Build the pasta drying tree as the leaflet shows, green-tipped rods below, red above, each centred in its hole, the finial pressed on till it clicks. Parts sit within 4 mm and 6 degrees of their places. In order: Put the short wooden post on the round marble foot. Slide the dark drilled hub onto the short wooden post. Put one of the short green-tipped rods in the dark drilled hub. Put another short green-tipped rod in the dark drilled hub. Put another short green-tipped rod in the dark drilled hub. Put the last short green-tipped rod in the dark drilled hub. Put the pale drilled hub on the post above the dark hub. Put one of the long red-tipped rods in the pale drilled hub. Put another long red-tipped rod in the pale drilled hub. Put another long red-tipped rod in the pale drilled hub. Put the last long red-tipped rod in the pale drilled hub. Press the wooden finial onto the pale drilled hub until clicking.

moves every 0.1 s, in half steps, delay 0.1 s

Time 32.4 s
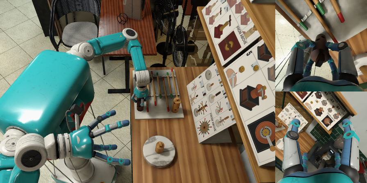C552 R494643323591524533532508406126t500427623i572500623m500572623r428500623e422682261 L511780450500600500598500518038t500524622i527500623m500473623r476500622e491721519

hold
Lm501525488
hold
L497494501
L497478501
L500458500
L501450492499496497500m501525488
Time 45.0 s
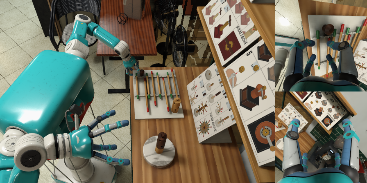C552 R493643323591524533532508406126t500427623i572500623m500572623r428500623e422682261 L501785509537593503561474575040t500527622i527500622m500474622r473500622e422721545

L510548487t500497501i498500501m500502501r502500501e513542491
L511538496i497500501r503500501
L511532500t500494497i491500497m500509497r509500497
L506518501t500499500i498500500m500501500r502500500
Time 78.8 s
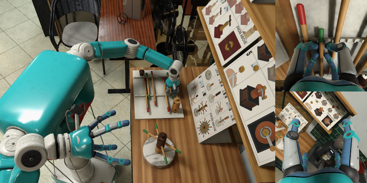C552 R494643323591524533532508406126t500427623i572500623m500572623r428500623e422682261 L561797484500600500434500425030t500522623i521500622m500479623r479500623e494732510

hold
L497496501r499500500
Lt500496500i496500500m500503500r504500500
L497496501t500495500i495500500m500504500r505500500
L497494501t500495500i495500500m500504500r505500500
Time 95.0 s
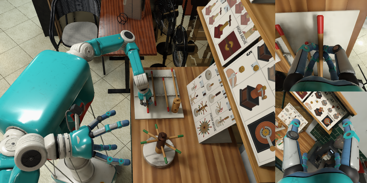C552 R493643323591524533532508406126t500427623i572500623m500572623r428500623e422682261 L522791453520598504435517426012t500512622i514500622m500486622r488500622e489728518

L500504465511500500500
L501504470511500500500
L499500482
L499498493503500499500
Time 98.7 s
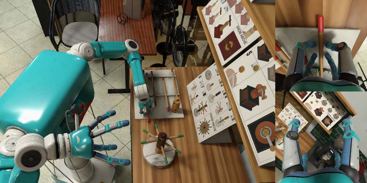C552 R493643323591524533532508406126t500427623i572500623m500572623r428500623e422682261 L522798446520598508434520427035t500524623i525500623m500475623r475500623e492734511

L496466498
L496450500501502498500t500501500
L499444506501504498500t500499500
L503452512499512497500
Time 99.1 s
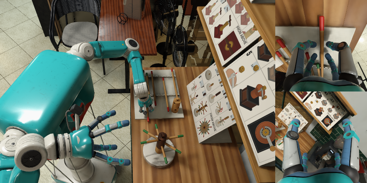C552 R494643323591524533532508406126t500427623i572500623m500572623r428500623e422682261 L521791446521597509434520428038t500526623i525500623m500475623r475500623e493731512

L502468521498524495500
L500480529500532491500
L501484531502536490500
L501484531503538493500
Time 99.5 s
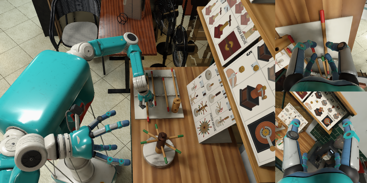C552 R493643323591524533532508406126t500427623i572500623m500572623r428500623e422682261 L522785451527596504423524441037t500525623i525500623m500475623r475500623e490724519

L502486529505536494500
L504488530508536493500e483460528
L506488531510536493500
L508486530510536493500
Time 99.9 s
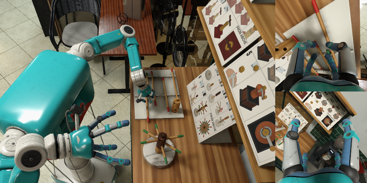C552 R493643323591524533532508406126t500427623i572500623m500572623r428500623e422682261 L524782458533594500410531469037t500525623i525500623m500475623r475500623e486715526

L507490529511536494500
L506490531513536495500
L508490530515534496500
L508490530516534498500
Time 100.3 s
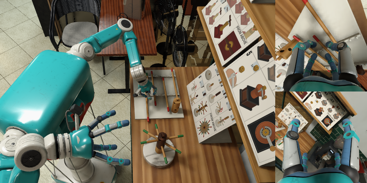C552 R493643323591524533532508406126t500427623i572500623m500572623r428500623e422682261 L525780464536593499407536493037t500525623i525500623m500475623r475500623e482709530

L509492528516534498500
L509492528516534498500
L509492528518534499500
L508492530517534501500
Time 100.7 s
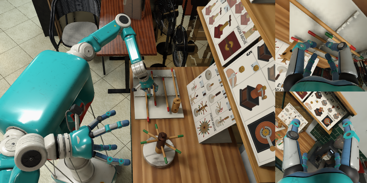C552 R493643323591524533532508406126t500427623i572500623m500572623r428500623e422682261 L528779470537593501409536521037t500525623i525500623m500475623r475500623e480704532

L509494528517534501500
L507494523514526502500
L502496510506512501500
hold
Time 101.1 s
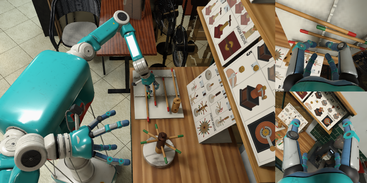C552 R493643323591524533532508406126t500427623i572500623m500572623r428500623e422682261 L530778475537593503416532544037t500525623i525500623m500475623r475500623e478701533

L497498501500500500500
hold
hold
L504496511508514501500
L507494523516528503500
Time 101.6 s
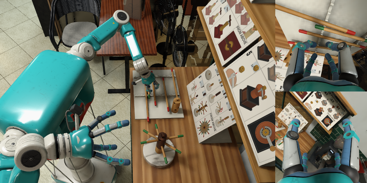C552 R493643323591524533532508406126t500427623i572500623m500572623r428500623e422682261 L530778476537593504418531548037t500525623i525500623m500475623r475500623e478701533

L507494527518534504500
L507494527517532506500
L507494529517532506500
L507494527517534506500
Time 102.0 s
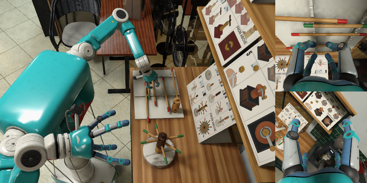C552 R493643323591524533532508406126t500427623i572500623m500572623r428500623e422682261 L532777482535593507432520570037t500525623i525500623m500475623r475500623e477697534

L507496527518534508500
L505496528517534510500
L503496528516534509500
L503494528516532509500
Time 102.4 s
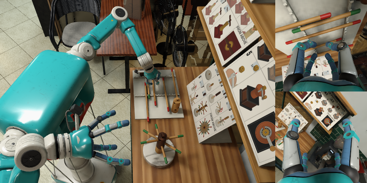C552 R494643323591524533532508406126t500427623i572500623m500572623r428500623e422682261 L533777488532594511451507587037t500525623i525500623m500475623r475500623e476695534

L501494527515532511500
L501496527513534510500
L499496526512534512500
L498496528511534514500
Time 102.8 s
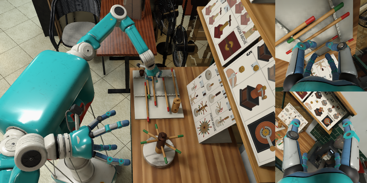C552 R493643323591524533532508406126t500427623i572500623m500572623r428500623e422682261 L533777494527595513474494596037t500525623i525500623m500475623r475500623e474693534

L498494530511536514500
L496494529509536513500
L494494528508534512500
L492496527507534514500
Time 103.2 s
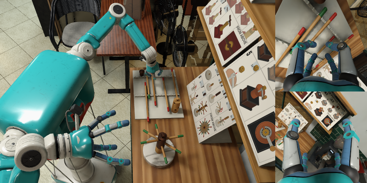C552 R493643323591524533532508406126t500427623i572500623m500572623r428500623e422682261 L533776500521597513500486599037t500525623i525500623m500475623r475500623e473691535

L489496528504536515500
L488496527502536514500
L486494527502534516500
L483494528500536515500
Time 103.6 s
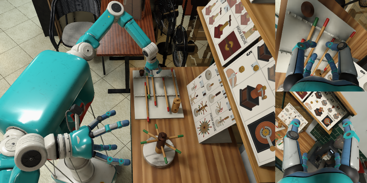C552 R493643323591524533532508406126t500427623i572500623m500572623r428500623e422682261 L530776506513598511527485595037t500525623i525500623m500475623r475500623e470689536

L481494527496536514500
L479494528495536515500
L477492527493534515500
L476492524492534514500
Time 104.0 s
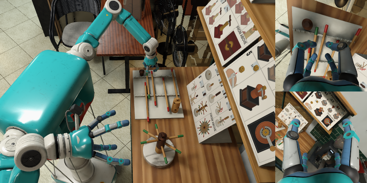C552 R493643323591524533532508406126t500427623i572500623m500572623r428500623e422682261 L526775511505600506552493585036t500525623i525500623m500475623r475500623e467685537

L479494521491528509500
L483494519492522507500
L489496510496512505500
hold
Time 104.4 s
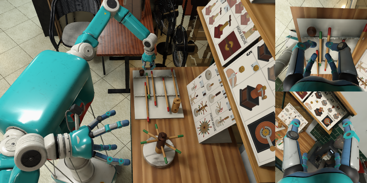C552 R493643323591524533532508406126t500427623i572500623m500572623r428500623e422682261 L523774515500600500566500575036t500525623i525500623m500475623r475500623e464683537

hold
hold
L500518491t500497499i497500499m500503499r503500499
L500540480t500492497i491500497m500510496r509500497
L502560472t500497499i497500499m500504499r503500499
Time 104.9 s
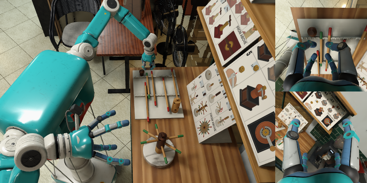C552 R493643323591524533532508406126t500427623i572500623m500572623r428500623e422682261 L522777513500600500566500575033t500523623i524500623m500477623r477500622e466686537

L503568469t500494498i492500497m500508497r508500497e534540493
L501562474t500503502i503500502m500496502r497500502
L500548485499502497500
L498542495
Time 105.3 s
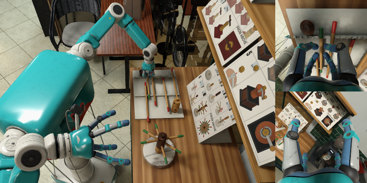C552 R494643323591524533532508406126t500427623i572500623m500572623r428500623e421682261 L523790508499600500566500575026t500520622i519500622m500481622r481500622e472694536

L498534499
L499520502
hold
hold
